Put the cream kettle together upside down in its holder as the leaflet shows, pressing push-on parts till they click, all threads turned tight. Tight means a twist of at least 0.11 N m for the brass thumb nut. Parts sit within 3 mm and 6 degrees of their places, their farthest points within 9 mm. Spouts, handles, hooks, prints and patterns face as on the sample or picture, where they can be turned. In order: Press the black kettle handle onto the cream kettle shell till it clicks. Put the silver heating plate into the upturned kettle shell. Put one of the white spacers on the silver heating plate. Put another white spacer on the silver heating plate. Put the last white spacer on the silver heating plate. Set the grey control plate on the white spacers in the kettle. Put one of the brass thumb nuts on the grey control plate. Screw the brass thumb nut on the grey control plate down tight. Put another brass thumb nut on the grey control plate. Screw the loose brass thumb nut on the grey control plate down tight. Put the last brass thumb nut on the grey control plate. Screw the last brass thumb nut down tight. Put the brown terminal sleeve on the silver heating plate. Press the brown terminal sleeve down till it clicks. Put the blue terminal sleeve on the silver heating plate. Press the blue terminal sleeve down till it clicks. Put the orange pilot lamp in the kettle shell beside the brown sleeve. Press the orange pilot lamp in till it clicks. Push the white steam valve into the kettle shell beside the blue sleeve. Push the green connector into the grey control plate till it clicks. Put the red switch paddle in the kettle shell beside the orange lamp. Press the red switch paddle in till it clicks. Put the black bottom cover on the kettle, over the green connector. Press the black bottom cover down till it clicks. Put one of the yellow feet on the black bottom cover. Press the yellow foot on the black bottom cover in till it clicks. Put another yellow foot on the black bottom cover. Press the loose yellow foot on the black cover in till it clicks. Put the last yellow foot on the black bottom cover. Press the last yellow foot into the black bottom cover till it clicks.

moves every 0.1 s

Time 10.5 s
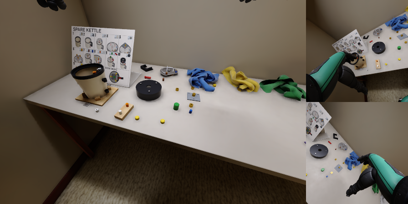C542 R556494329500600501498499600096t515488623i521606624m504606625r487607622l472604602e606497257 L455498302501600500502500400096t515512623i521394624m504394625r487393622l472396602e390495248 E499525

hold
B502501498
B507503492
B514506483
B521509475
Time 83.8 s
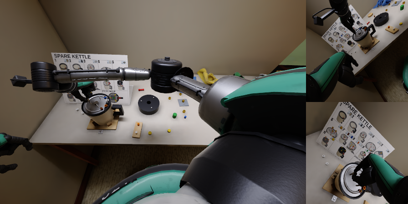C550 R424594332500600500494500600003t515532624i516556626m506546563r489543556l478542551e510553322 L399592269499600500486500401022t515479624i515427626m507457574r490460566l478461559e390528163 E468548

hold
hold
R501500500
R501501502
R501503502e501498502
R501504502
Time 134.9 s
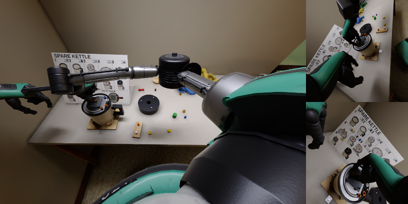C550 R425598333501600502469498595000t505537625i527554626m507545570r490541562l478540556e517551325 L386592314500600500426500433022t515479624i515427625m506457574r490460566l479461560e384552219 E468548

Rt509506499i495491497
Rt509505499
Ri495492497
Rt509506498
Rt509507498i495491496
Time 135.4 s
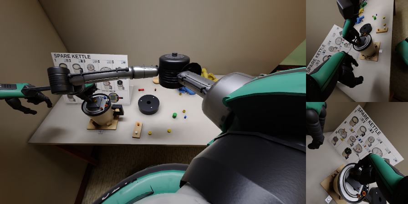C550 R425598333501600502469498595001t508535625i522556626m507545570r490541562l478540556e517551325 L386592314499600500426500433022t515479624i515427625m506457574r490460566l479461560e384552219 E468548

Rt510508497i496491496
Rt510509497i496491496
Rt510510497
hold
Rt504498500i499503500
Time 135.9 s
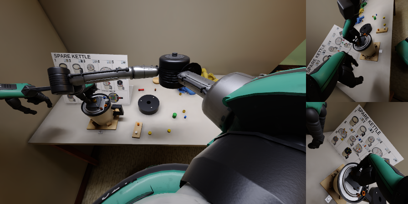C550 R425598333501600502469498595003t513533625i516556625m507545570r490541562l478540556e517551325 L386592314499600500426500433022t515479624i515427625m506457574r490460566l479461560e384552219 E468548

Rt503495500i499506500
Rt502495500i499506500
Rt498497500i503503500
Rt492500500i508500500
Rt488504500i512496500
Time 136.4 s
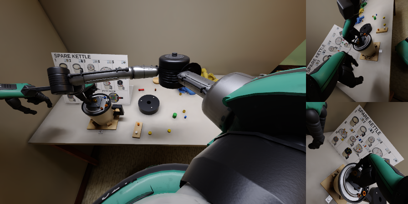C550 R425598332501600502469498595011t510528625i521562626m507545570r490541562l478540556e517551325 L386592314500600500426500433022t515479624i515427625m506457574r490460566l479461560e384552219 E468548

Rt488506500i510494500
Rt495508500i504493500
Rt504510499i498491498
Rt509512499i494489497
Rt510507499
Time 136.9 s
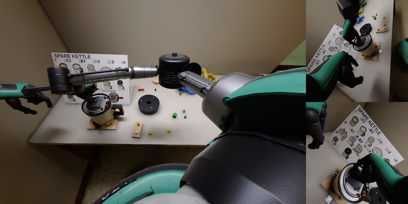C550 R425598333501600502469498595000t505537625i526554626m507545570r490541562l478540556e517551325 L386592314500600500426500433022t515479624i515427625m506457574r490460566l479461560e384552219 E468548

hold
Rt509505499i496492497
Rt509506498i495492496
Rt509507498i495491496
Rt509508497i495491496
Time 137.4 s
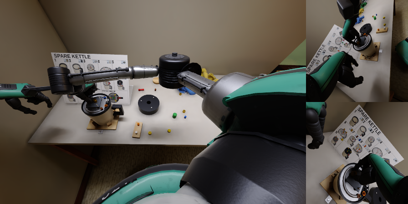C550 R425598333501600502469498595001t508535625i522556626m507545570r490541562l478540556e517551325 L386592314499600500426500433022t515479624i515427625m506457574r490460566l479461560e384552219 E468548

Rt510508497i496491496
Rt510509497
Rt509510497i499490497
Rt504499500i498502500
Rt503496500i498505500
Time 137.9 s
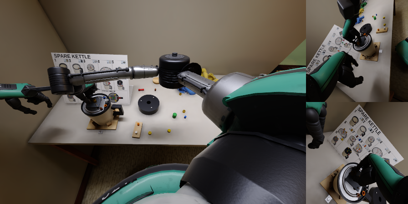C550 R425598333501600502469498595005t513532625i516558626m507545570r490541562l478540556e517551325 L386592314499600500426500433022t515479624i515427625m506457574r490460566l479461560e384552219 E468548

Rt503494500i499506500
Rt500496500i501504500
Rt494499500i506501500
Rt489503500i511497500
Rt488506500i512494500
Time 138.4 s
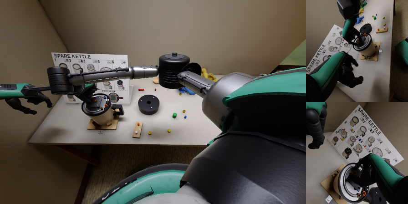C550 R425598332501600502469498595009t507529625i524561626m507545570r490541562l478540556e517551325 L386592314499600500426500433022t515479624i515427625m506457574r490460566l479461560e384552219 E468548

Rt493507500i507494500
Rt500509500i499492499
Rt507511499i495489497
Rt509511498i494488496
Rt509506499i495491497
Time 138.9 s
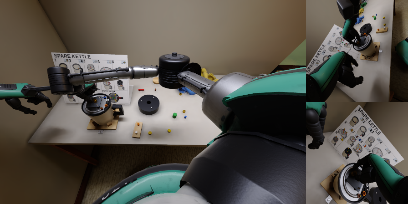C550 R425598333501600502469498595000t505537624i526554626m507545570r490541562l478540556e517551325 L386592314499600500426500433022t515479624i515427625m506457574r490460566l479461560e384552219 E468548

Ri495492497
Rt509505499i495492497
Rt509506498i495492496
Rt510507498i495491496
Rt510508497i496491496
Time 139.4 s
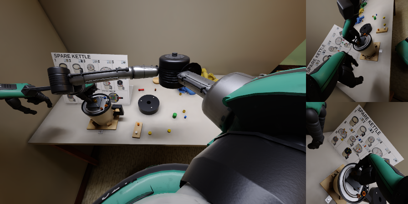C550 R425598333501600502469498595002t509534625i520556626m507545570r490541562l478540556e517551325 L386592314499600500426500433022t515479624i515427625m506457574r490460566l479461560e384552219 E468548

Rt510509497i497491496
Rt509510497
Rt508511497
Rt504497500i499503500
Rt503494500i498506501
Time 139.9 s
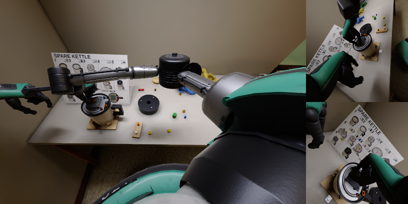C550 R425598333501600502469498595006t514531625i516558625m507545570r490541562l478540556e517551325 L386592314499600500426500433022t515479624i515427625m506457574r490460566l479461560e384552219 E468548

Rt502495500i499506500
Rt496497500i503503500
Rt490501500i509499500
Rt487505500i512496500
Rt490507500i509494500
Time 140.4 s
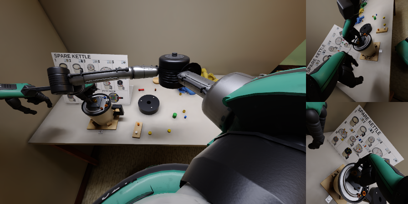C550 R425598333501600502469498595008t504530625i526559626m507545570r490541562l478540556e517551325 L386592314499600500426500433022t515479624i515427625m506457574r490460566l479461560e384552219 E468548

Rt498508499i503493499
Rt505510499i497490498
Rt509512499i494488497
Rt509507500i495491498
Ri495492497
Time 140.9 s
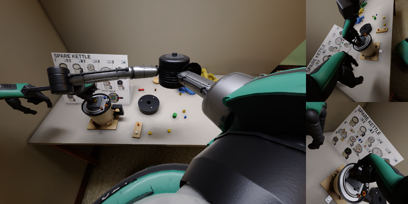C550 R425598333501600502469498595000t506537625i526555626m507545570r490541562l478540556e517551325 L386592314499600500426500433022t515479624i515427625m506457574r490460566l479461560e384552219 E468548

Rt509506498
Rt509506498i496492496
Rt510507497i496491496
Ri496491496
R500500499t510509497i496491496
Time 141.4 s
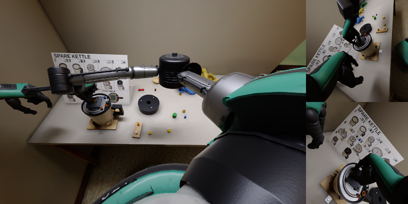C550 R425598333501600502469498595002t510534624i520556626m507545570r490541562l478540556e517551325 L386592314499600500426500433022t515479624i515427625m506457574r490460566l479461560e384552219 E468548

Ri496490496
Rt509510497i498490496
Rt505498500i498502500
Rt503495500i499505500
Rt503495500i499506500
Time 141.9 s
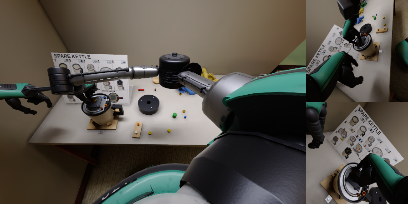C550 R425598332501600502469498595008t515529625i516560625m507545570r490541562l478540556e517551325 L386592314499600500426500433022t515479624i515427625m506457574r490460566l479461560e384552219 E468548

Rt499496500i502504500
Rt493500500i507501500
Rt487504500i511497500
Rt488506500i511494500
Rt494507500i506493500
